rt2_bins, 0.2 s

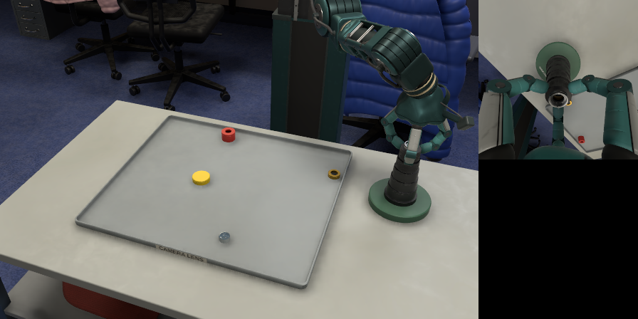R 465 338 132, 0 -1 -100, 49 -87 0, 35, tips 0 -25 135, 22 13 135, -23 13 136. Base. Camera 1368 308 755, -75 -28 -60, -34 94 -1

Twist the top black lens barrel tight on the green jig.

0 127 128 128 127 129 44 221 128 130 128 126 127 128 129 127 128 128 128 128
